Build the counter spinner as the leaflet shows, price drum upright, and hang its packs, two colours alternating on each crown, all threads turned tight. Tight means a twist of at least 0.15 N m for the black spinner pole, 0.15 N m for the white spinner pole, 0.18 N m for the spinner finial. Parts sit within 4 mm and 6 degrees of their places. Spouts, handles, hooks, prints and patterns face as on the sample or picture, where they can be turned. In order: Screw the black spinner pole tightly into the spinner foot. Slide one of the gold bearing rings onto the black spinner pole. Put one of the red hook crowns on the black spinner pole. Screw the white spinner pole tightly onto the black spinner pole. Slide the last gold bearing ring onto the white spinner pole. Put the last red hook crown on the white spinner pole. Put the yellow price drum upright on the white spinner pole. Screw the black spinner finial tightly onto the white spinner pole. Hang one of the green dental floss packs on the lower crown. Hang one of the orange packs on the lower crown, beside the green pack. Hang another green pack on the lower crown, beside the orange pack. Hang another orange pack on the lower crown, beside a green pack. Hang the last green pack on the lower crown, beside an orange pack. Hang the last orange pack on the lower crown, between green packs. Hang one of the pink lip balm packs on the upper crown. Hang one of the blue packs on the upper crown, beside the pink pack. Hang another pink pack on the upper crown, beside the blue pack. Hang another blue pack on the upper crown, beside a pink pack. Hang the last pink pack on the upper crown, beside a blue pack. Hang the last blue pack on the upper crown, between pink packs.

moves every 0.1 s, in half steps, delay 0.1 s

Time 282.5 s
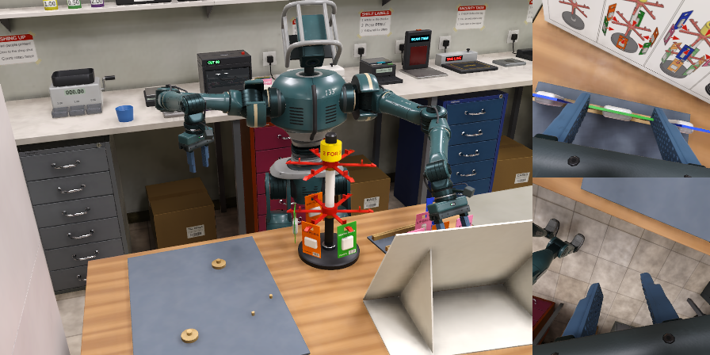C526 R436676627500600500435500424046e402636693 L629715561520585452408500461073e634652659

L500500500500502500497
L500500500500502500496
hold
L500500500500500500497
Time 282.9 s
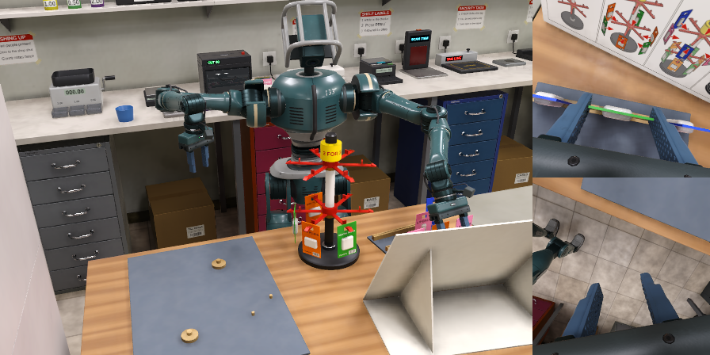C526 R436676627500600500435500424046e402636693 L628715561520585451408500462069e634652659

hold
L500500500500500500497
hold
L500498500500500500497
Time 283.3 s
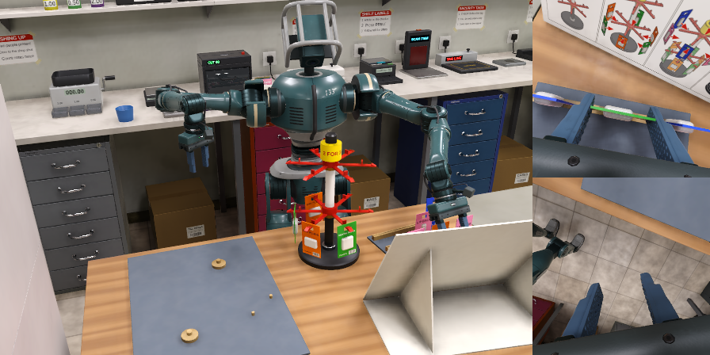C526 R436676627500600500435500424046e402636693 L629715561520585451408500462063e634652659

hold
L500500500
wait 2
L500476500
L500450500
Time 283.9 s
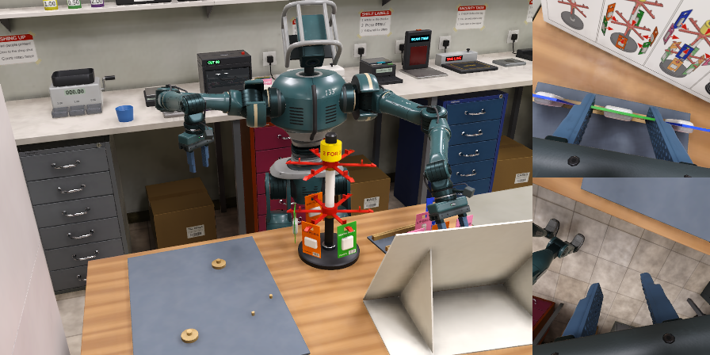C526 R436676627500600500435500424046e402636693 L629715561520585451408500462062e634652659

L495434503
L488432511502504500500
L472426525502512500500e523456521
L456422538500520500500e532454529
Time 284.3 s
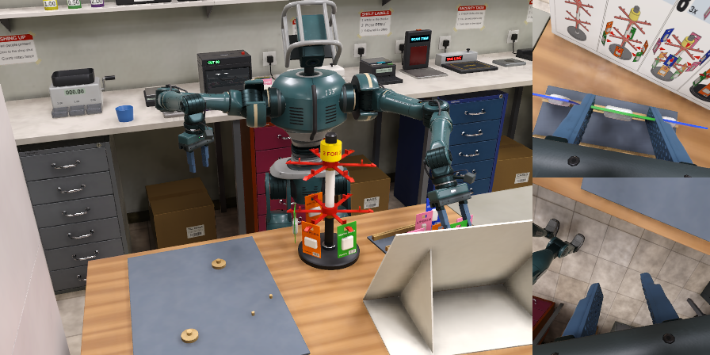C526 R436676627500600500435500424046e402636693 L628704561520585451407500462062e636646660

L447424547500524500500e534460533
L443432549500526502500e530466532
L434458556502530500500e528478532
L425486564502534500500
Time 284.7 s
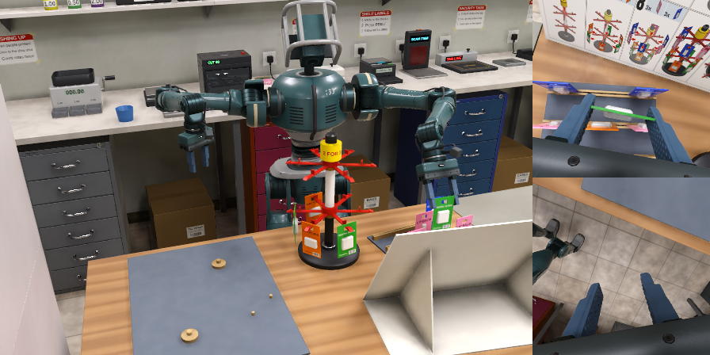C526 R436676627500600500435500424046e402635693 L617686571511585448402499479062e643637667

L420512568500536500500
L420526568500536500500
L420534568502536500500
L420534568502536500500
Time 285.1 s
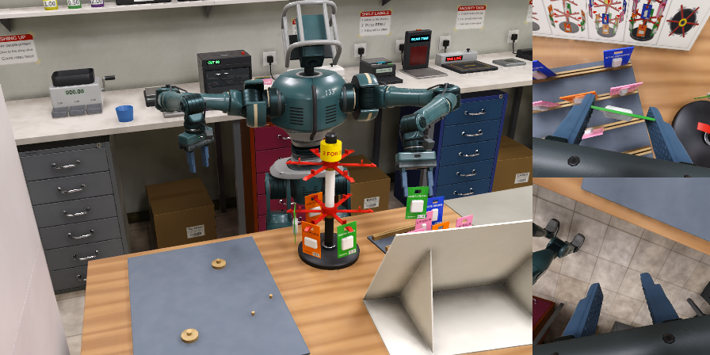C526 R436675627500600500435500424046e402636693 L601686585498585447400500504062e648637673

L422532566502534500500
L422534568502534500500
L422532568500536502500
L422532570500536502500
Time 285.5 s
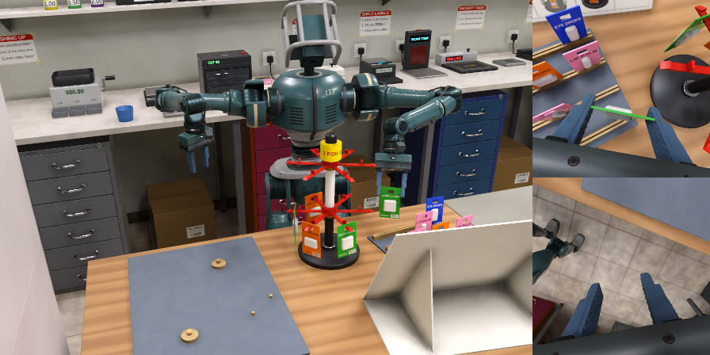C526 R436675627500600500435500424046e402636693 L584693600485585450405500530062e650640674

L424532568502534500500e491506489
L427530565502532500500e488506484
L438524552500528500500e486506484
L458518539500520500500
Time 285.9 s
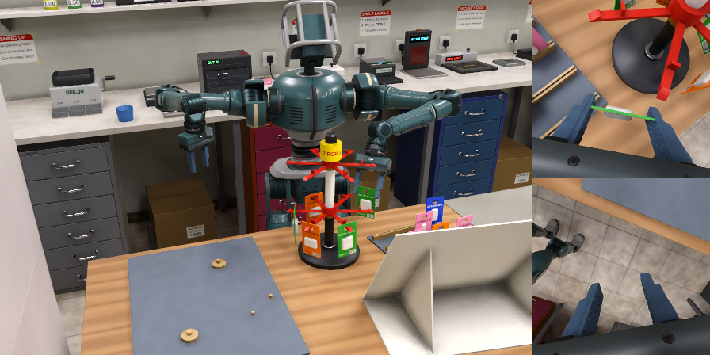C526 R436675627500600500435500424046e402635693 L567700615472585456415500553062e649642672

L477508521
hold
L500500500
hold
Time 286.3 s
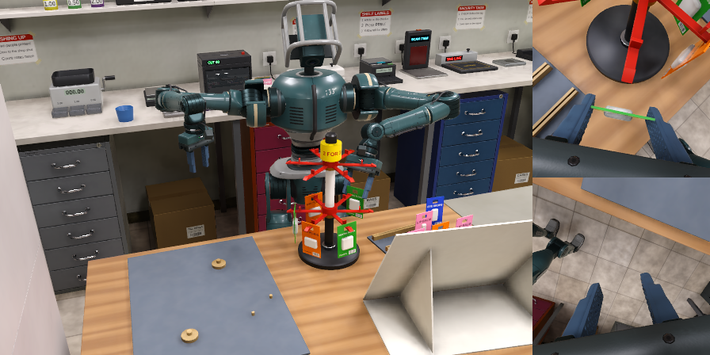C526 R436676627500600500435500424046e402635693 L561702620468585459420500560062e647643671

L502500500500502500500
hold
L495496491
L483490474
L477488465
